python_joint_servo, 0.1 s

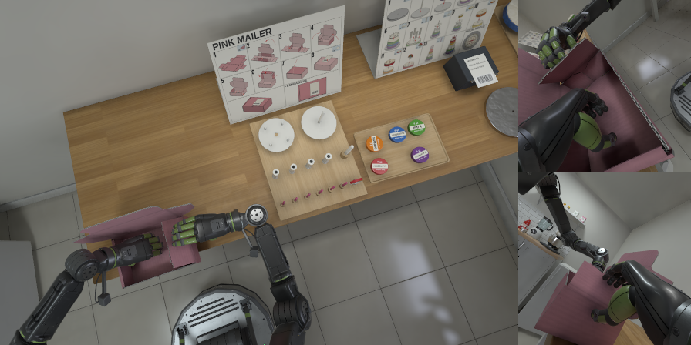R joints 23 25 -9 74 120 -83 -86, 470 -132 95, 8 83 -55, 5 55 84, 61, tips 15 10 125, 21 88 125, 4 84 125, -13 85 122, -28 87 109. L joints 58 24 -69 81 84 -64 -44, 477 11 18, 1 2 -100, 1 100 2, 45, tips 15 -17 124, 21 -77 126, 5 -76 125, -13 -77 121, -27 -79 109. Torso joints 472. Base. Camera 381 -335 1050, 21 -8 -97, -35 -94 0
right.servo_j([0.397, 0.437, -0.165, 1.292, 2.093, -1.444, -1.503])
right.gripper.move(0.061)
right.move_thumb(0.015, 0.010, 0.125)
right.move_index(0.021, 0.088, 0.125)
right.move_middle(0.004, 0.084, 0.125)
right.move_ring(-0.013, 0.085, 0.122)
right.move_little(-0.028, 0.087, 0.109)
left.servo_j([1.013, 0.417, -1.209, 1.420, 1.467, -1.117, -0.768])
left.gripper.move(0.045)
left.move_thumb(0.015, -0.017, 0.124)
left.move_index(0.021, -0.077, 0.126)
left.move_middle(0.005, -0.076, 0.125)
left.move_ring(-0.013, -0.077, 0.121)
left.move_little(-0.027, -0.079, 0.109)
torso.move(0.472)
base.move(0.000, 0.000, 0.000)

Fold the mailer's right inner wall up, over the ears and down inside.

right.servo_j([0.443, 0.467, -0.238, 1.334, 1.982, -1.406, -1.432])
right.gripper.move(0.055)
right.move_thumb(0.016, 0.016, 0.124)
right.move_index(0.021, 0.084, 0.125)
right.move_middle(0.004, 0.083, 0.125)
right.move_ring(-0.013, 0.084, 0.122)
right.move_little(-0.027, 0.086, 0.109)
left.servo_j([1.008, 0.410, -1.226, 1.406, 1.446, -1.117, -0.764])
left.gripper.move(0.048)
left.move_index(0.020, -0.083, 0.127)
left.move_ring(-0.013, -0.078, 0.121)
